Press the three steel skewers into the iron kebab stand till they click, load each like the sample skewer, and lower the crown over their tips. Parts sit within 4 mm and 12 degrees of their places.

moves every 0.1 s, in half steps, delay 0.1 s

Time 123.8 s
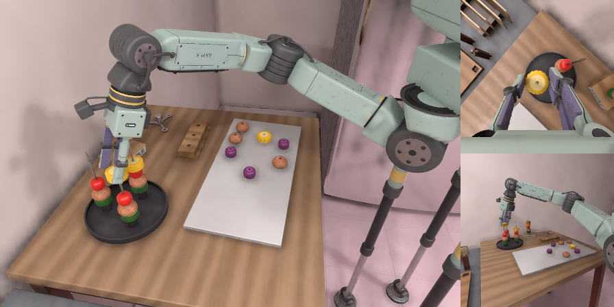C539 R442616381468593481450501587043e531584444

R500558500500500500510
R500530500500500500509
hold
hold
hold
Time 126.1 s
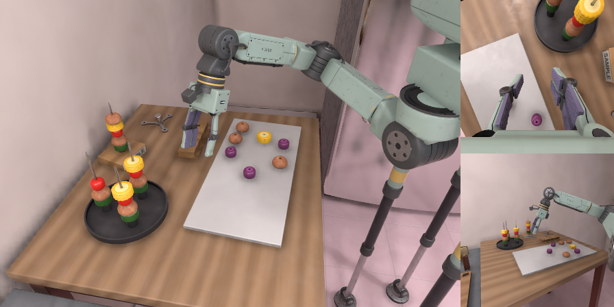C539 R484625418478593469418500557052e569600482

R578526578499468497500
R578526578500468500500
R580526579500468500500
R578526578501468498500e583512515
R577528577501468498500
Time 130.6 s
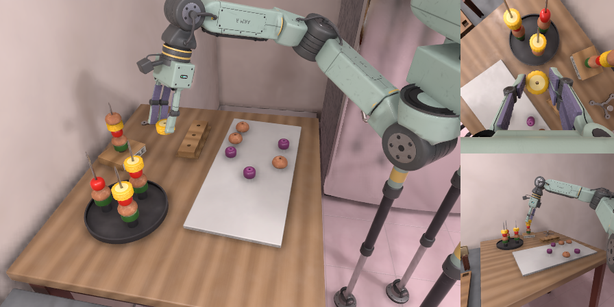C539 R460606417472593477438501579043e557578469

R405470440501538503500e414496415
R401482436502540501500
R401494436502540501500
R401498438501538503500
R415504448501532503500
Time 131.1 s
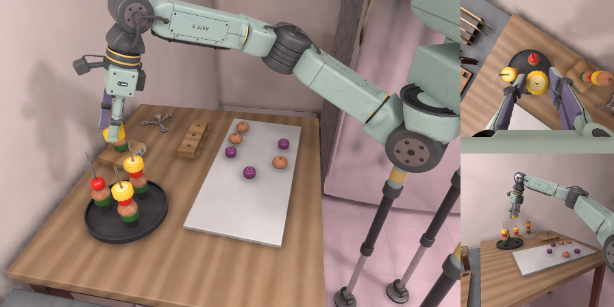C539 R435601400467593487467501594043e535576445

R430506458501528503500
R459504476503518504500
R483502493
hold
hold
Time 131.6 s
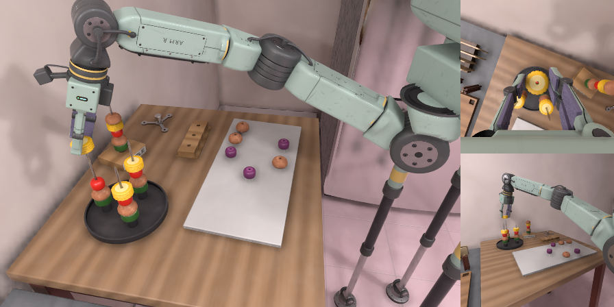C539 R423601393463593494483500599043e526575425

hold
hold
R502504501
R500510500
R500516500498500499500
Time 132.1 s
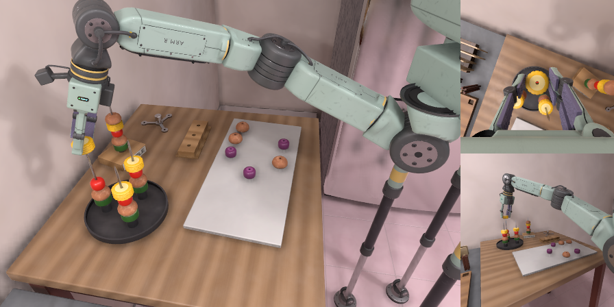C539 R423602393463593494483500599043e526576426

R500520500
R500526500
R500538500
R500562500
R502578501
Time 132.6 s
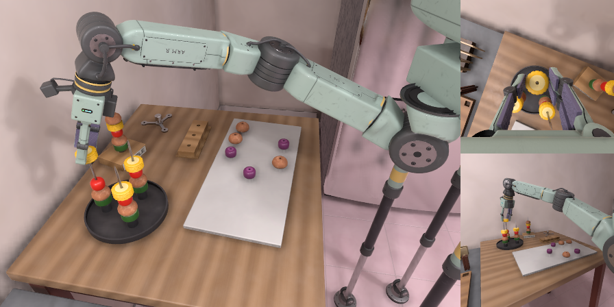C539 R423609393464593493483500599043e526578429

R502576501
R500556500500500500510
R500532500500500500509
hold
hold
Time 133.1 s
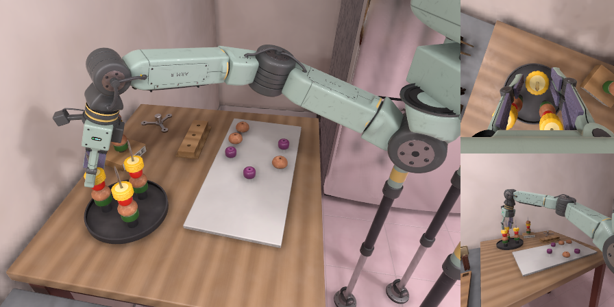C539 R423624393463593494483500599052e526585435

hold
hold
R500472500
R504442502
R513416509500498500500
R527412521500496500500
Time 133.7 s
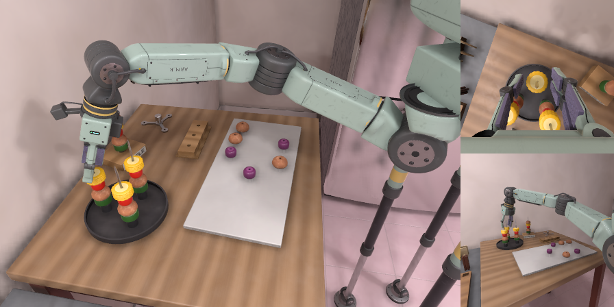C539 R423618393463593493483501599052e526583434

R548428542500494500500
R568452559501490498500
R579476569501490498500e553508592
R584486572500490500500e558522599
R582504571500490500500e565524596
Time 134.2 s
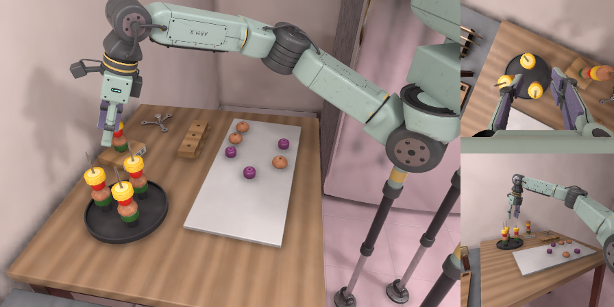C539 R437602404464593492477500597052e536576446

R584522572499490497500e572520591
R581540568499490497500
R580550567499490497500
R579552565499488497500
R579552565499490497500
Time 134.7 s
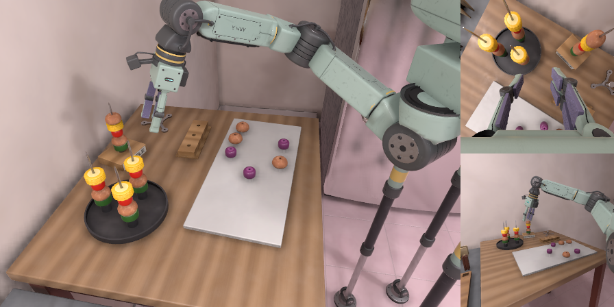C539 R458608422464593489469500595052e554583469

R577552564499490497500e583536556
R578552567498490499500e591534551
R578552567500490500500
R579550565501490498500
R576548561499490497500
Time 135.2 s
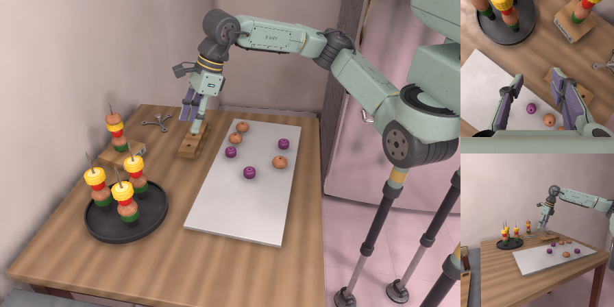C539 R478621438465593485461500592052e577593483

R579550565499490497500
R577550564498490499500
R575550563501490498500
R566544555501492498500
R550534543501494498500
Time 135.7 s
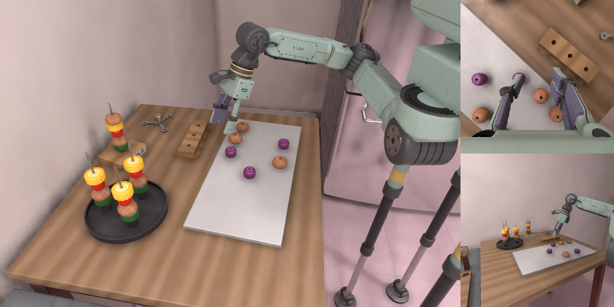C539 R499635456467593482452500588052e604607490

R528520524
R510510510
hold
hold
R500518500
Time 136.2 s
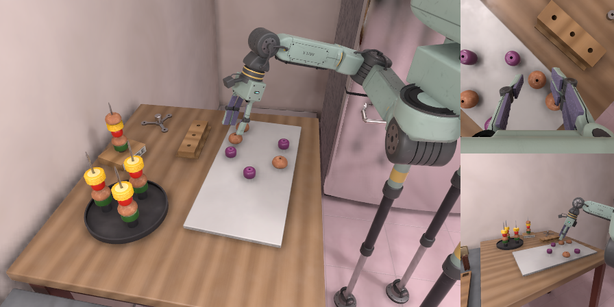C539 R505638460468593481450500587052e608610490

R500536500
R498544499
R498538499
R500522500
hold
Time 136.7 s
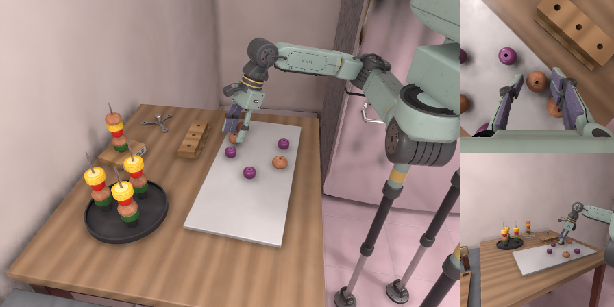C539 R504647460468593481450500587052e609614490

hold
R500500500500500500487
hold
hold
hold
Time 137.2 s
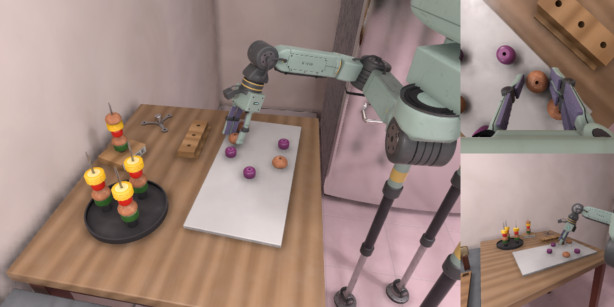C539 R504647460468593482450500587043e609614490

hold
hold
hold
hold
R496472495
R488444489
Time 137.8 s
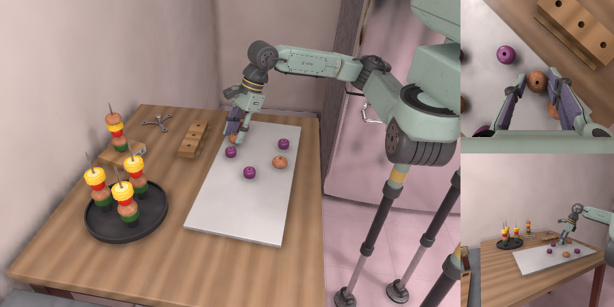C539 R504647460468593481450500587040e609613490

R467432469
R444436447
R429442433
R425444428
R423446427
